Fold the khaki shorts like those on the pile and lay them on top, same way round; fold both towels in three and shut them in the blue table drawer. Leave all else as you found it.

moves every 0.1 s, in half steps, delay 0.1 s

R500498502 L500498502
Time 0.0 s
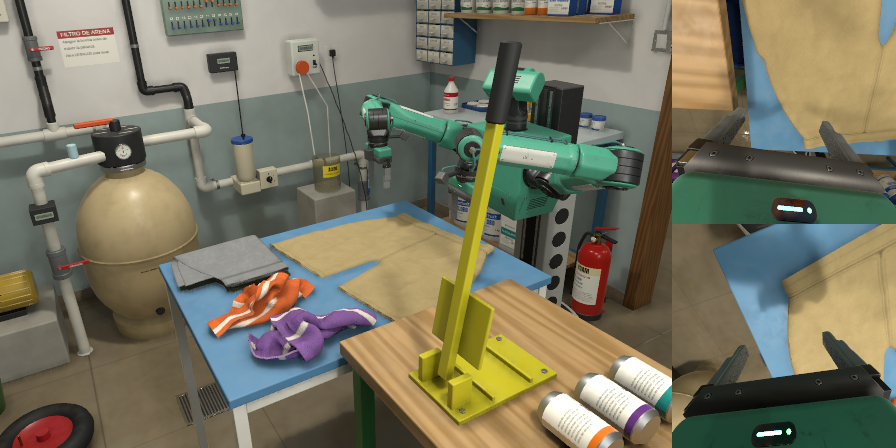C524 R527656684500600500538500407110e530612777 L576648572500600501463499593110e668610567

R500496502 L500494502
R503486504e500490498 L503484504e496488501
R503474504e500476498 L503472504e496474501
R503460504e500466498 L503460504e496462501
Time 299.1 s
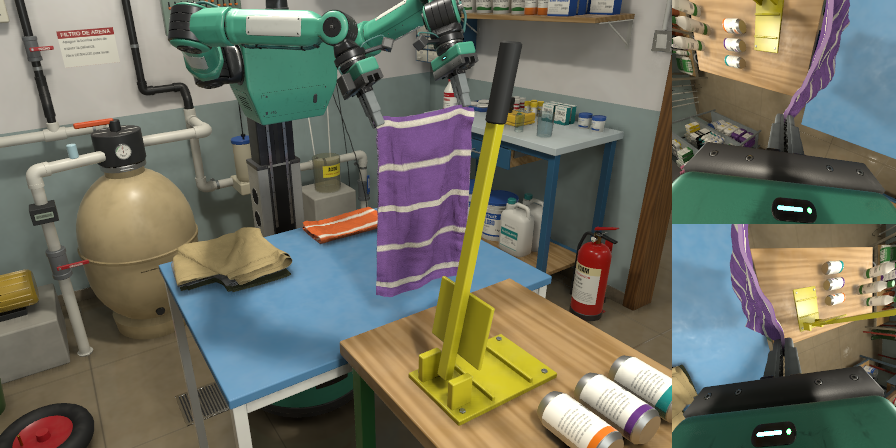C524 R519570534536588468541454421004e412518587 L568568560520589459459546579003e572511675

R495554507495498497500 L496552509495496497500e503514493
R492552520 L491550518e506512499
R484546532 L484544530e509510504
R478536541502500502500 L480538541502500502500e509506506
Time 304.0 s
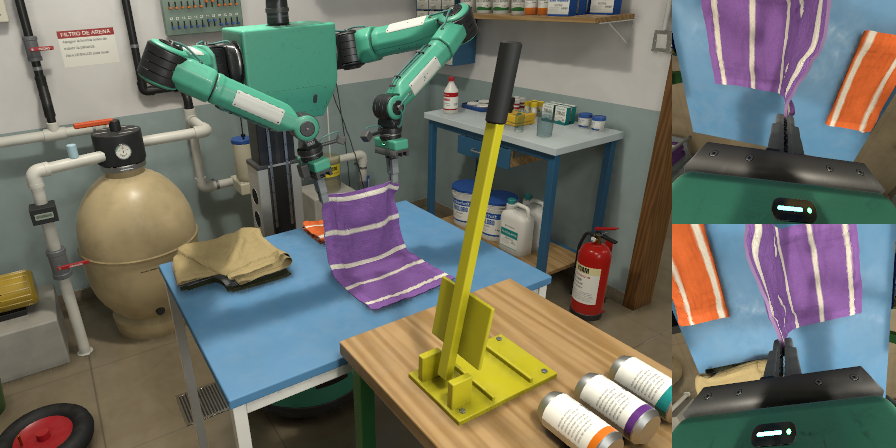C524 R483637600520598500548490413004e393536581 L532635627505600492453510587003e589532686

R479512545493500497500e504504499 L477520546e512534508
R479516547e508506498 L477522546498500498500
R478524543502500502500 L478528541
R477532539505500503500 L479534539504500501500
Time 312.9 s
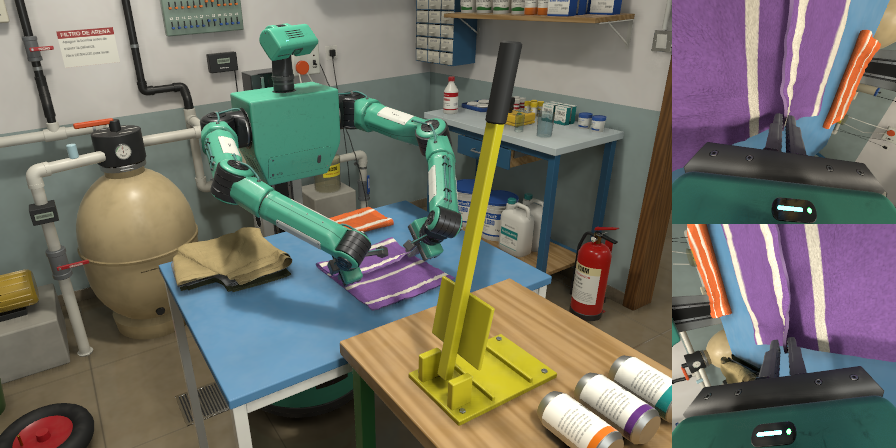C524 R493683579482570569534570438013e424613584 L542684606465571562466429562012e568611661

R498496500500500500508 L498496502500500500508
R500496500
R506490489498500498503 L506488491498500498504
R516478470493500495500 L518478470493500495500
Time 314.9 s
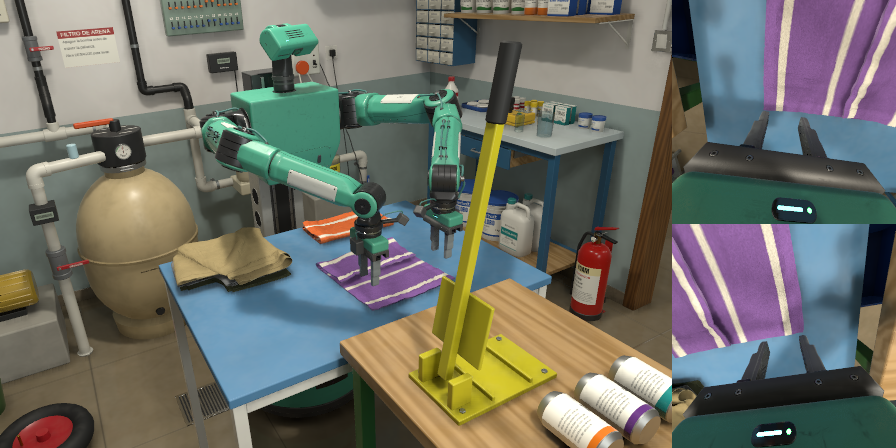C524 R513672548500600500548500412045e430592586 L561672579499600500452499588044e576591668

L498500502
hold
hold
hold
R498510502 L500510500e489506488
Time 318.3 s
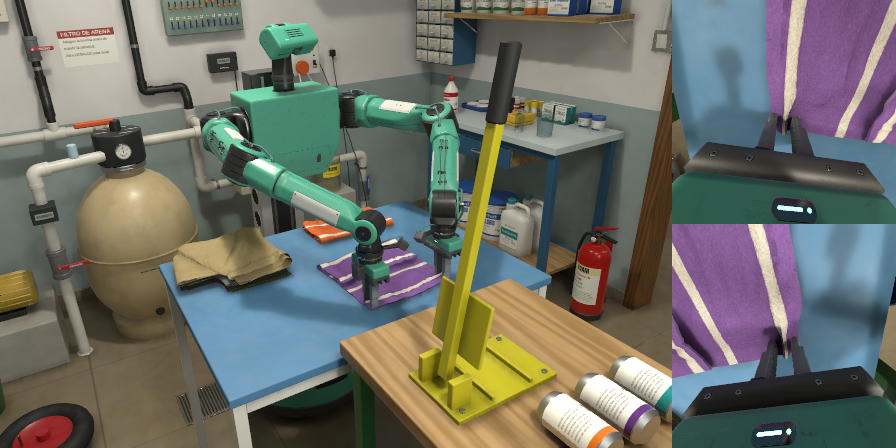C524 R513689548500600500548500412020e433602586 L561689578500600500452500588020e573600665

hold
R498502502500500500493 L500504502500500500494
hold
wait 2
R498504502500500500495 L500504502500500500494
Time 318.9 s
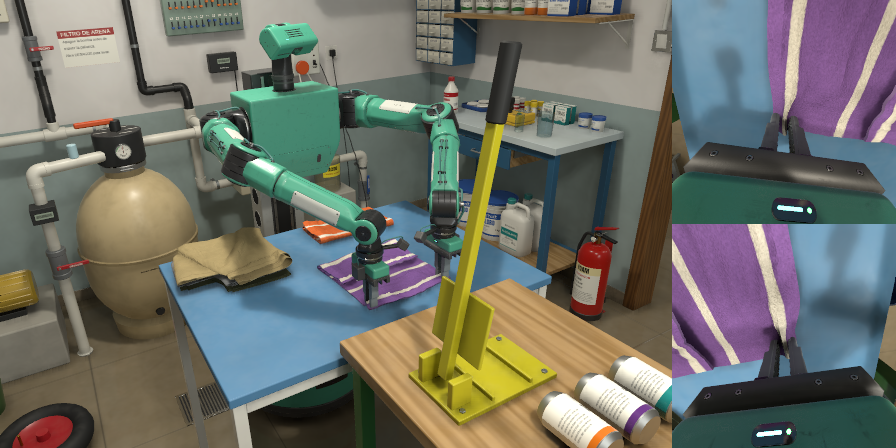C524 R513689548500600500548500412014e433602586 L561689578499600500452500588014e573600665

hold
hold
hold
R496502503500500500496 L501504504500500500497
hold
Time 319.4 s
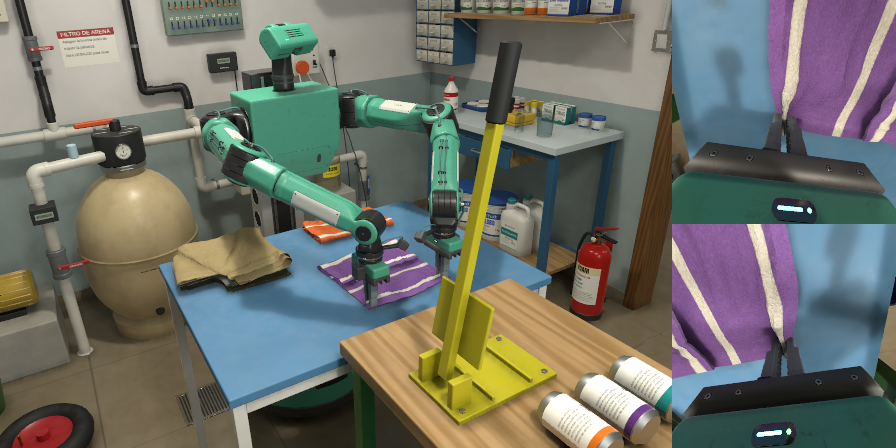C524 R513689548500600500548500412009e433602586 L561689578499600500452500588008e573601665

hold
hold
hold
R498504500500500500490 L498504502502500498490
hold
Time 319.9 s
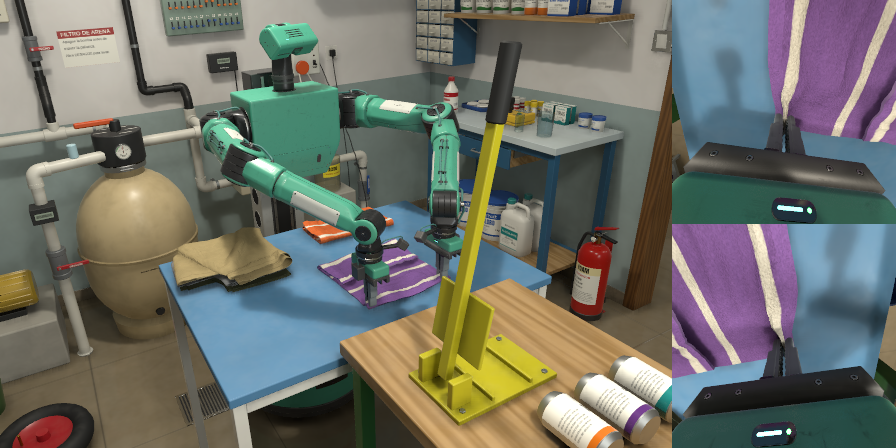C524 R513689548500600500548500412004e432602586 L561689578499600499452500588005e574600665

hold
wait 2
R496492503 L499494504
R495478505 L497480507
R492464512 L494464511
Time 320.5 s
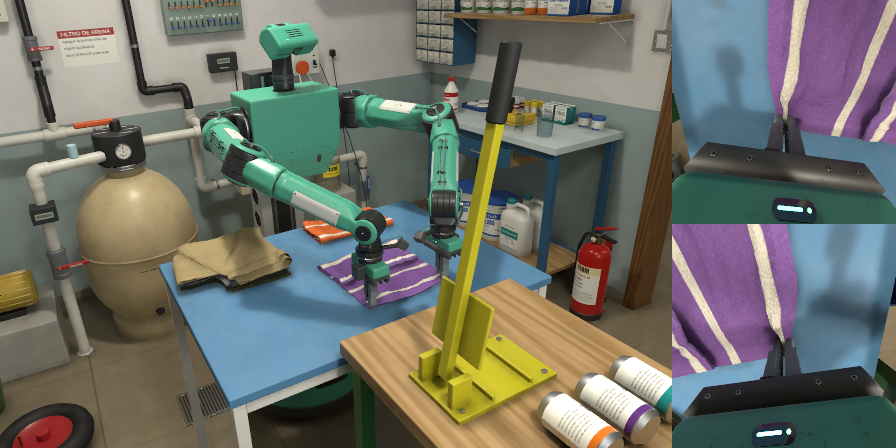C524 R513689548500600500548500412004e432602586 L561689578500600500452500588005e573600665

R489454518 L489454517498500500500
R486452523496500499500 L486452521496500499500
R485456526493500497500 L486456523493500497500e514464520
R483462528493500495500 L483460526491500496500e515462522
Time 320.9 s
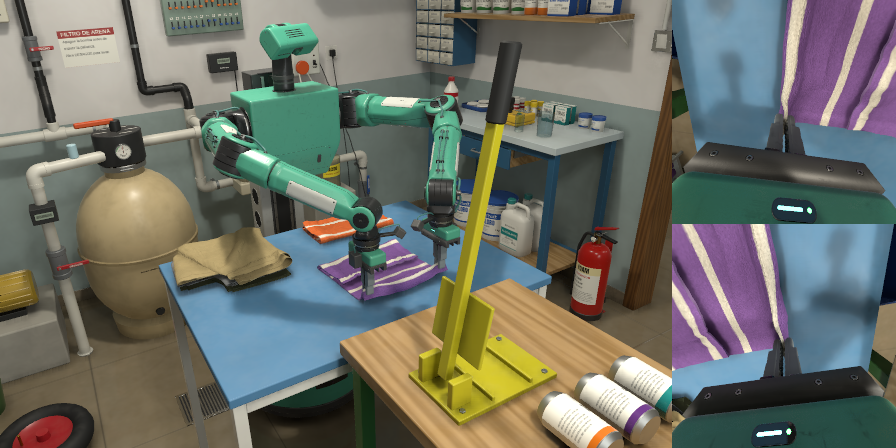C524 R511680551501600498548498412004e427595585 L559681581500600499452501588005e577594669

R482464530491500494500 L482464530491500496500e515462525
R480468533491500494500 L480468533491500494500e515468525
R479472537489500494500e472460502 L479472535489500494500e517474525
R479476537487502495500 L477476537487500495500e516470527
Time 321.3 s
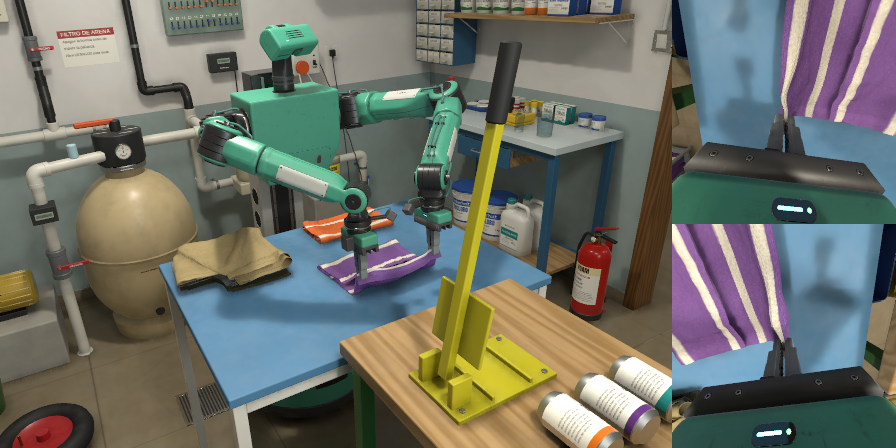C524 R507673557505600492548491413004e419586584 L556673587504600492452509587005e581585675

R479478537486500493500 L477478537486500493500
R477482539486500491500 L477482537486500491500
R477486539486500491500 L475486538486500491500
R477492537484500491500 L477490537484500491500
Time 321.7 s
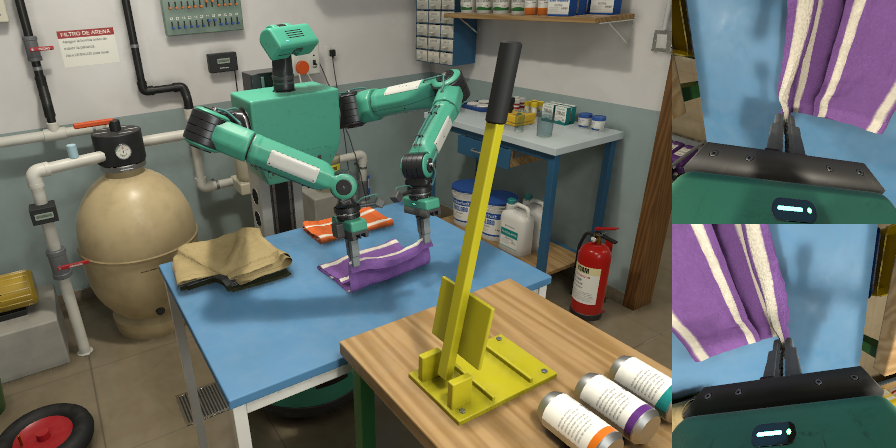C524 R503669565510598482547479414004e411577584 L551669595510598482453521586005e584577682

R477496539482500491500 L477496537482500491500
R475504540480500492500e482492502 L477504539482500489500e512498518
R477508539480500490500e478512494 L477508537482500489500e515516515
R477514537480500490500e482516493 L475512536480500490500e515520511
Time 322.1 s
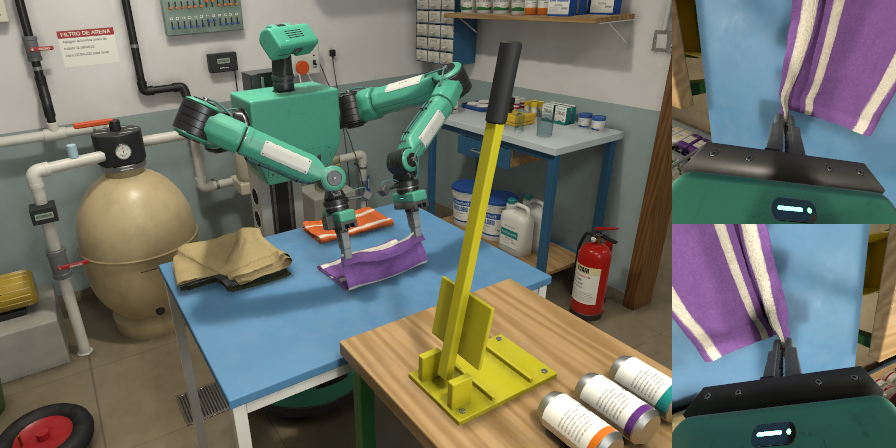C524 R498668573516594469545465418004e406572585 L547668603516594470455534582005e586574687

R479514535479500488500 L477514535479500488500
R481516535480500490500 L477516535479500488500
R479518535482500489500e492536489 L477518535480500490500
R480522533480500490500e489554484 L478522533480500490500
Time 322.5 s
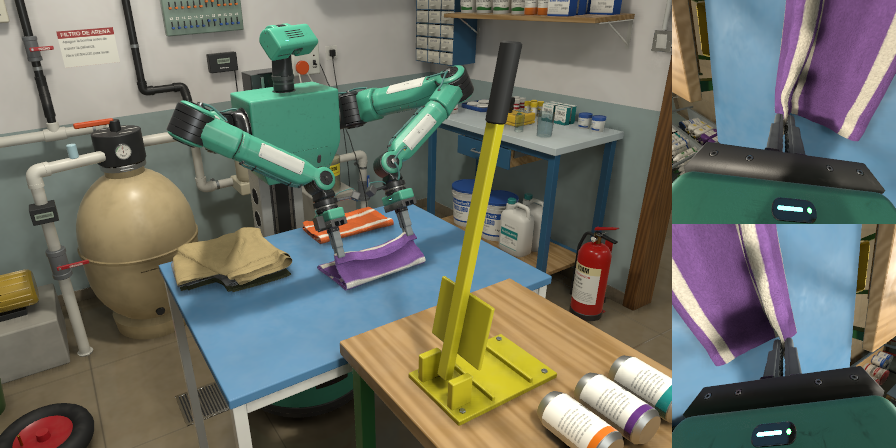C524 R493672581524587456542450424004e403574584 L542672610524587456458550576005e588577689

R480526531479500488500e500556488 L480526531482500489500
R482528530480500490500 L481528528481500488500e505554487
R484526530482500489500 L484526530482500489500e511572496
R489522525484500491500 L489522525484500491500
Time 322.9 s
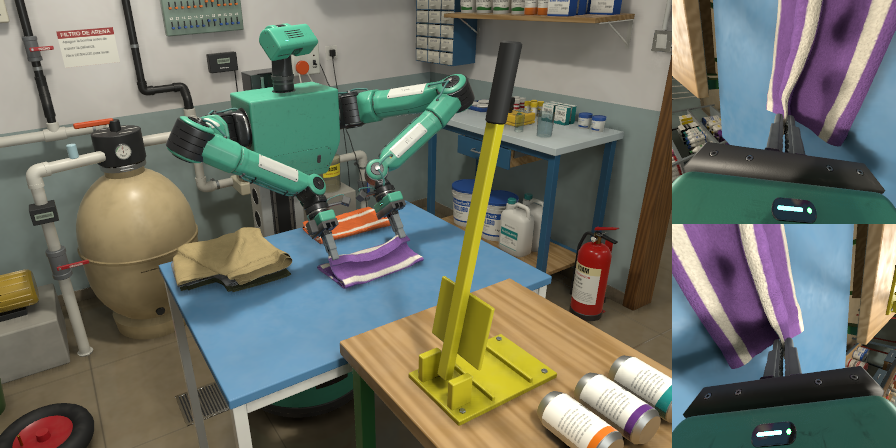C524 R488678588531576443537435433004e403586581 L537678618531576444463564567004e590589687

R493514514487502495500 L493514514487500495500
R495508507 L495506507
R498502502498500498500 L497502505498500498500
hold
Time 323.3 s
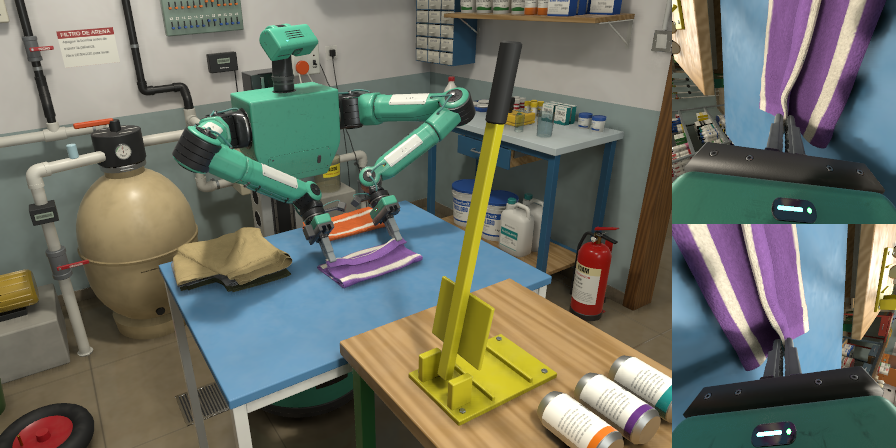C524 R487681591533571438534429438004e405590581 L536681620533571438465570562004e591594686

L498498500
hold
hold
R500498498500500500510 L500498500500500500510
R501496496 L502498498500500500509
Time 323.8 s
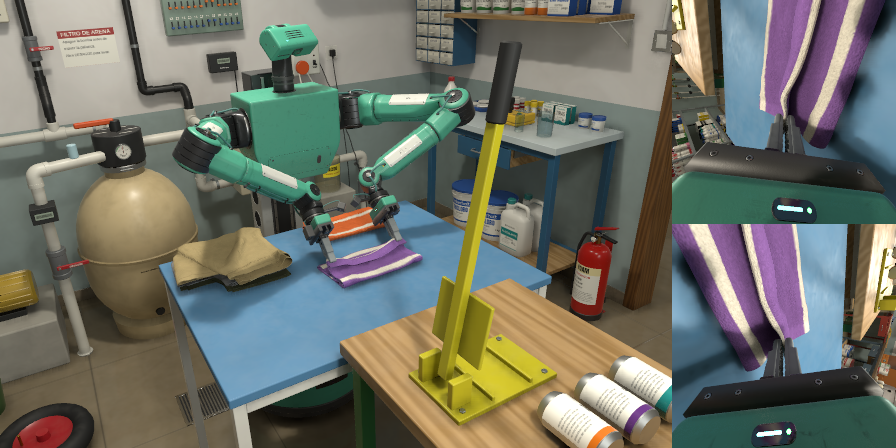C524 R487681591534571438534429438004e405590581 L536681620534571438465571562004e590594686

R501496496 L503496495
R503494495500500500508 L503494493500500498508
R501494496 L503492495
R502492498500500498509 L502492498500500500512
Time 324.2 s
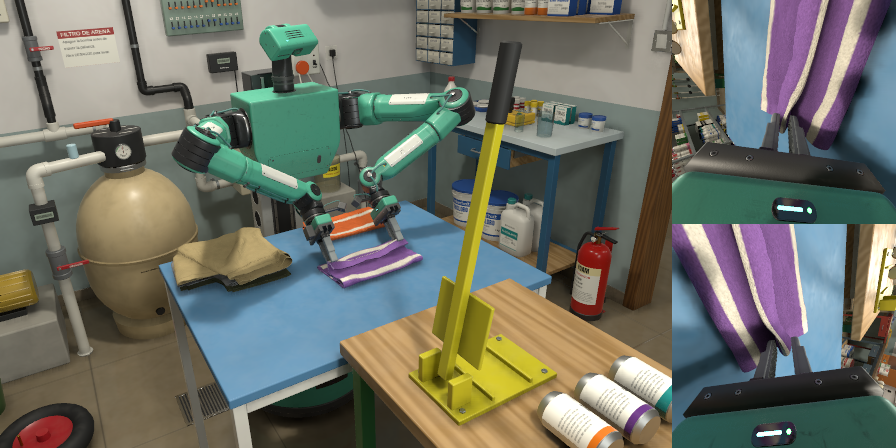C524 R488680589534571438534429438022e405590581 L536680619534571438466571562019e590594686

R500492500 L500492500
R498488502500500500503 L498490502500500500503
R493482514505500503500 L493482514505500503500
R487474525509500506500 L487474525509500506500
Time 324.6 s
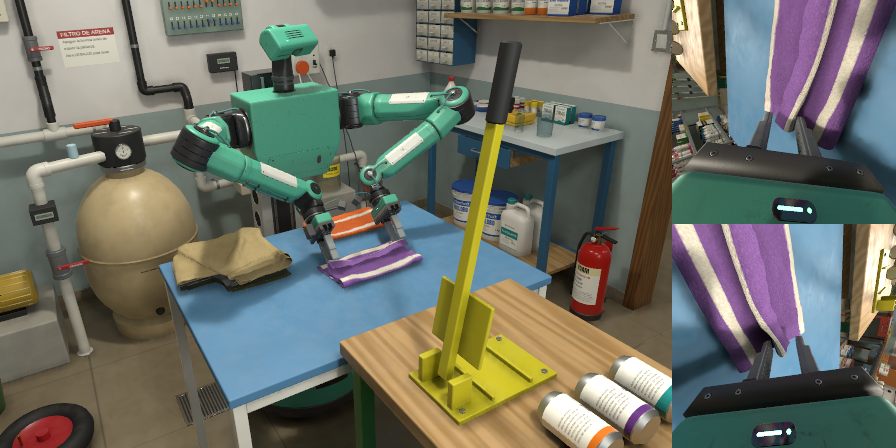C524 R488678589534571438534430438034e403588581 L537679619534571438466570562034e591592687

R485468528514500507500 L483468528514500507500
R487466525518500509496 L486466523518500509496
R492470512523500512500e484456509 L492468512523500512500e501456516
R498474500526500515497 L500476502525500513497e499458515
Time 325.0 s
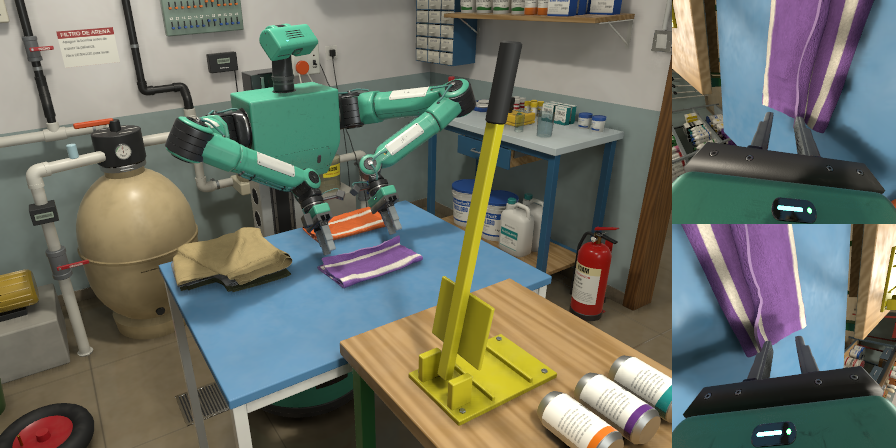C524 R485673594530578445537438431030e400582582 L534673623530578445462562569030e591586690

R503478493528500515500 L505480493528500515500
R507484493528500515496 L506484491528500515497
R510490490528500515500 L505488485528500515500
R514496487528500515497 L504496481526500515496
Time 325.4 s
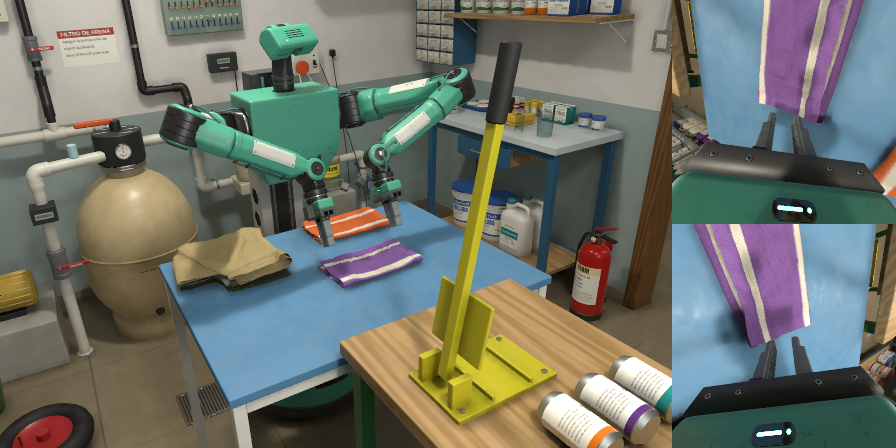C524 R486668593520590462543457421023e398575584 L535668622521590462457543579024e591579692

R523502483527500513500 L502502469526500515500
R531504481527500513497 L500506461528500515497
R533506481528500515500 L498506460528500515500
R531506479526500515497 L500508461528500515497
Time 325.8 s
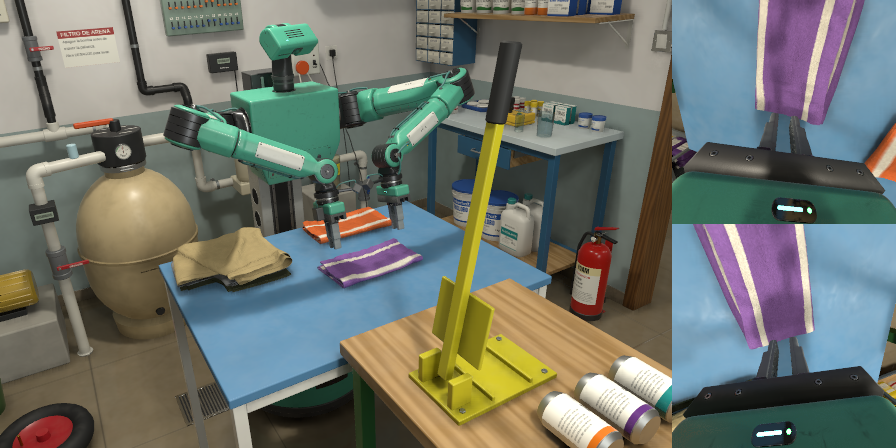C524 R491669589510598481547478414017e401576583 L535669616510598481453522586017e589579689

R526514476525500513500 L507512464526500515500
R519518474523500512500 L512520469523500514500
R512524479518500509500 L512524479518500509500e484526471
R506520489513500505500 L506522489511500506500
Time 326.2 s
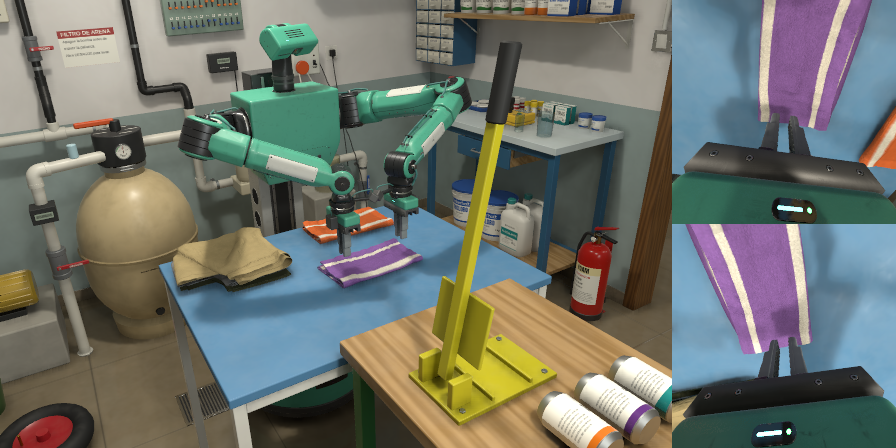C524 R497672584500600500548500412014e409583582 L537672607499600500452499588014e586585681

R499510496507500503500e518512500 L502510498505500503500
R498502500e513500502
Re506500501
hold
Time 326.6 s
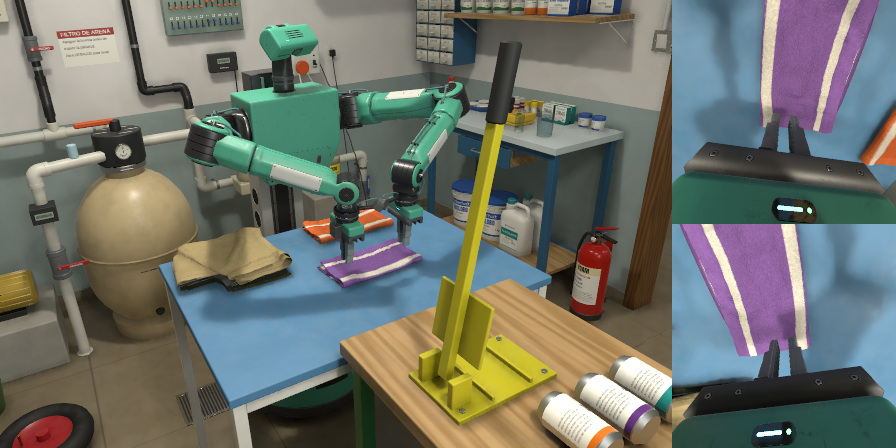C524 R498675582497600506548507412014e412586582 L538675606496600506452493588014e584587679

L498500500
hold
L498500500
L500498500
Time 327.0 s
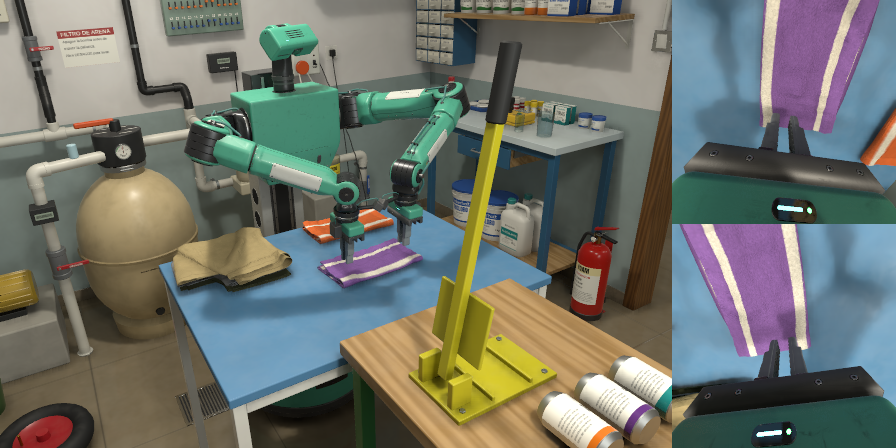C524 R498675582497600506548507412014e412586582 L538675606496600506452493588014e584588678

L500498500
hold
hold
R498486502498500500508 L498488502498500498505
R498474502498500498524 L497476505493500495515
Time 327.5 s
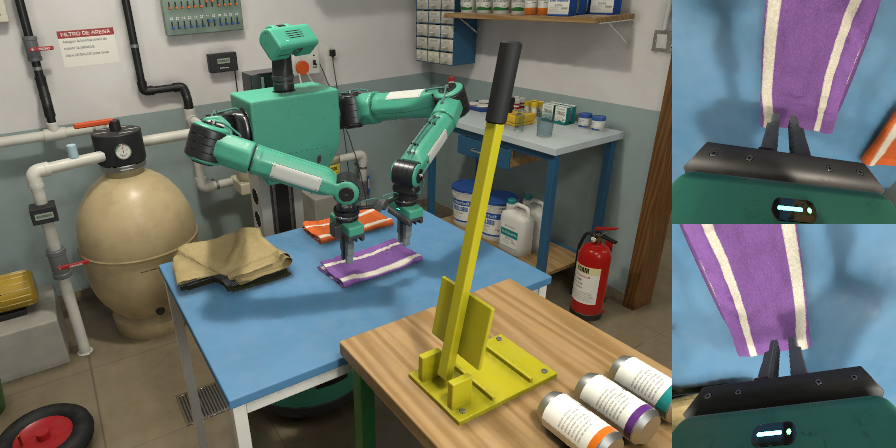C524 R498675582497600506548507412016e412585582 L538675605496600506452493588014e584587679

R499460504495500497500 L497460505486500493500
R497454505495500497516 L497452505484498491511
R499450504493500497500 L495448507484498491500
R499452504495500497508 L495452507484500491505e501464516
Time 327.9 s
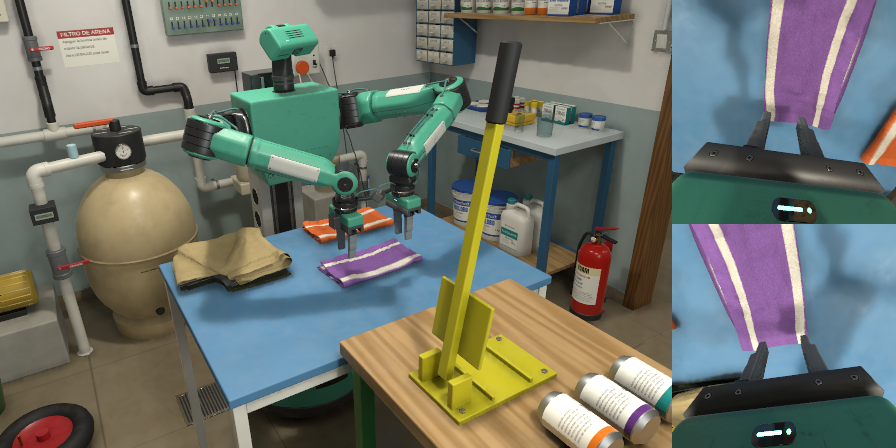C524 R498666582499600503548503412054e409580583 L537666606502600496451505587040e586581683

R498460502496500499500 L499462504489500494500
R496474503 L498472502493500495500
R498486502 L498486500495500497500
L498494500
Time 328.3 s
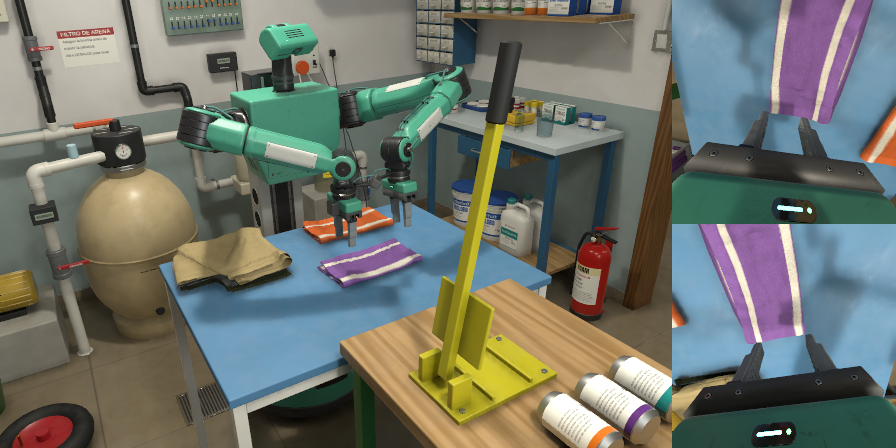C524 R498659583500600500548500412062e408577584 L537659607506599488452514587045e586576685

L498498502
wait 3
L498498502
hold
L499496504
hold
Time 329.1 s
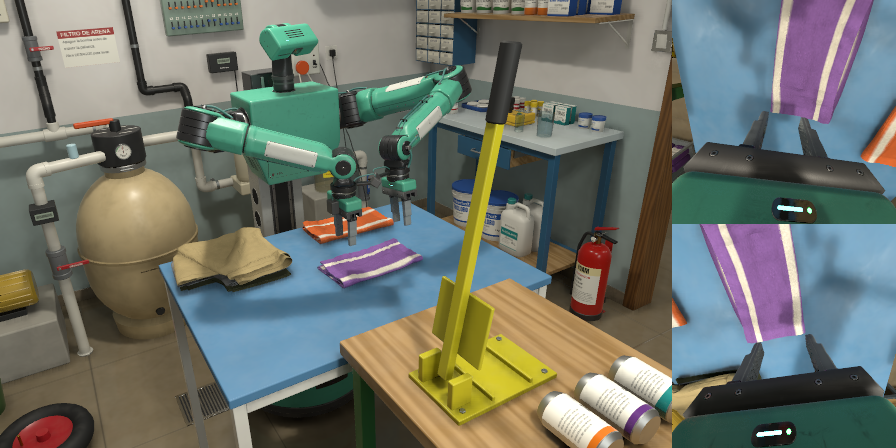C524 R498659583500600500548500412062e408577584 L537659607507599488452514587045e586576685

hold
hold
B498500501
B492499501
L498498502 B483497500
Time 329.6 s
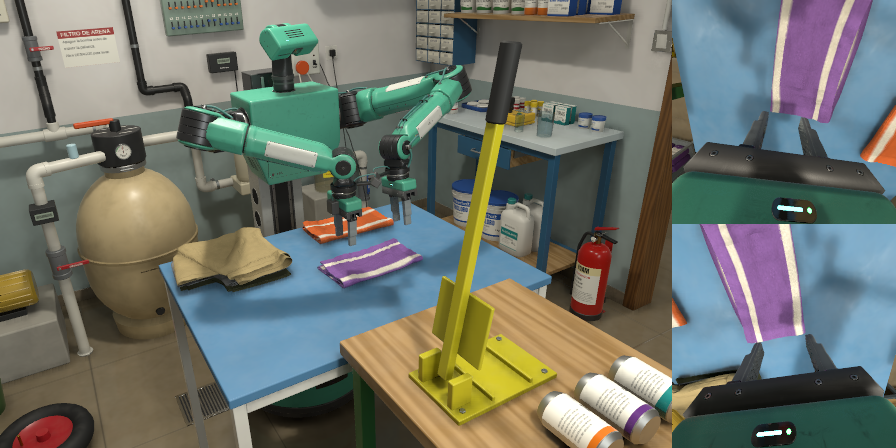C524 R498659583500600500548500412062e408577584 L537659607507599488452514587045e586576686

L497496505 B473495500
B465494501
B456492502
B449491502
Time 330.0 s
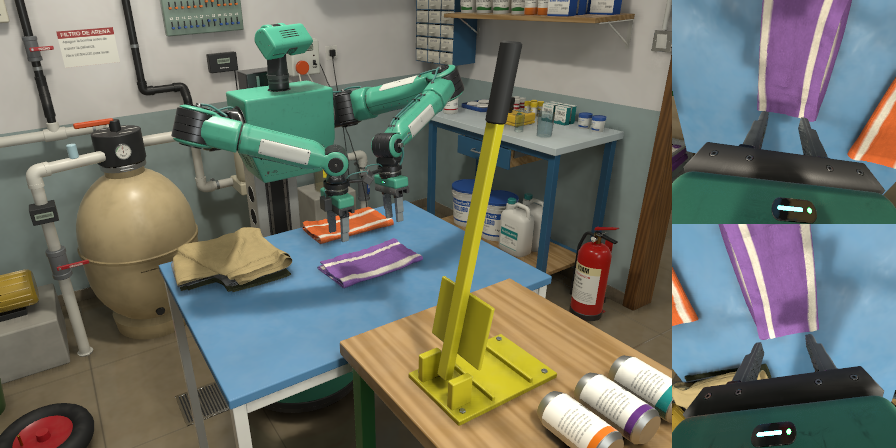C524 R491659591500600500548500412062e401576592 L531659616507599488452514586045e580575695

B444490501
B439489501
R498498502500500498500 B435488502
B432487502
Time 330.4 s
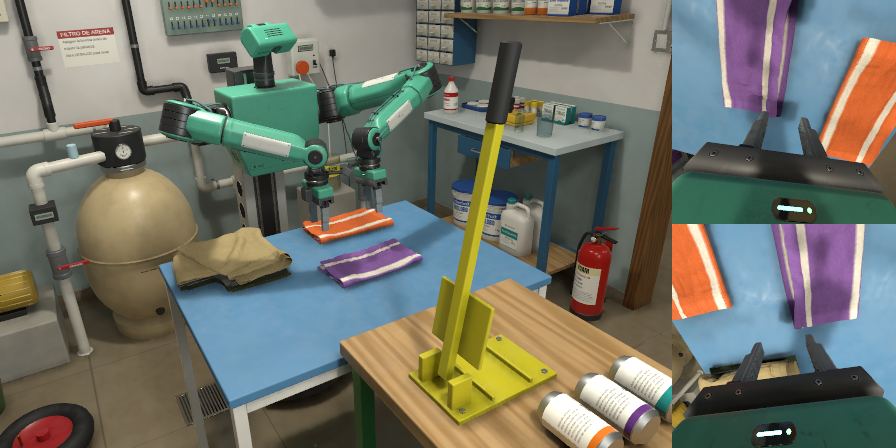C524 R475659613500600500548500413062e382577616 L514659638507599488451514586045e560576720

B430487502
B431487502
B432488502
B434488502
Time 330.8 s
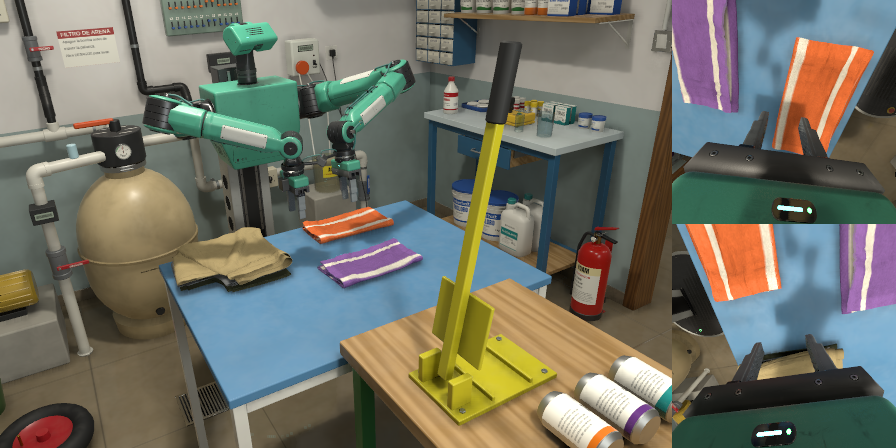C524 R459659634500600500549500413062e368577634 L498659659507599488451514586045e546576738

B438489502
B444490502
B449491501
R500500500 B457492501
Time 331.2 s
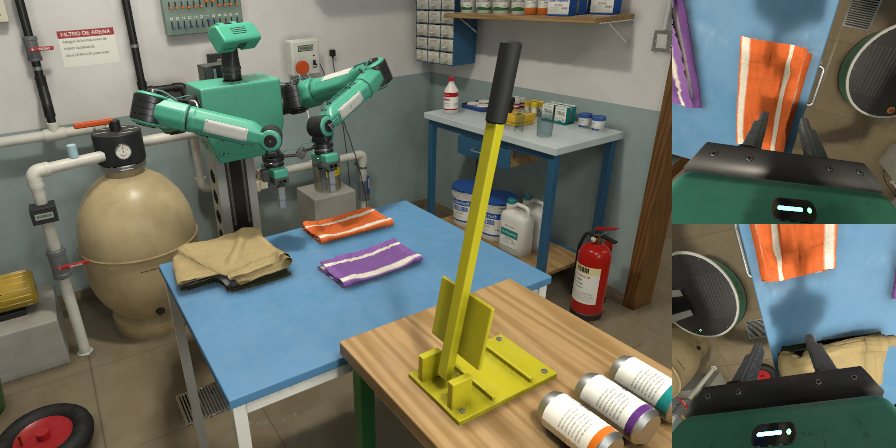C524 R440659658500600500550500413062e349577659 L479659683507599488450514586045e525576764

B465493501
B473495501
B482497500
B491499500
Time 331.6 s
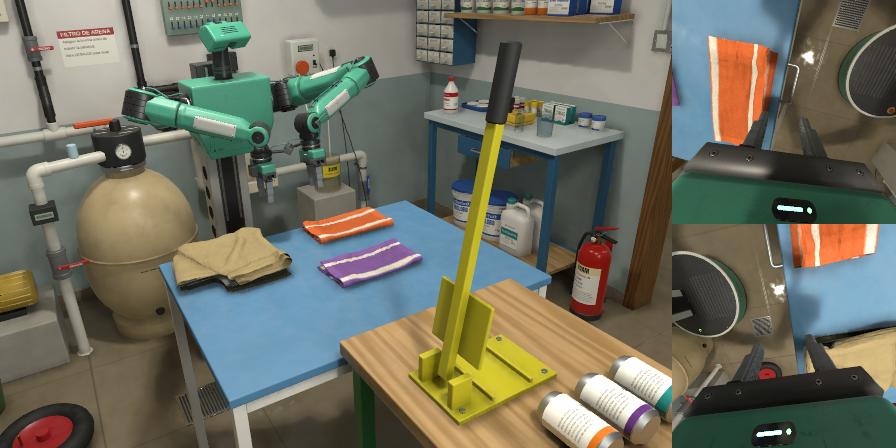C524 R432659668500600500550500413062e342577667 L471659693507599488450514585045e518576772

hold
hold
hold
hold
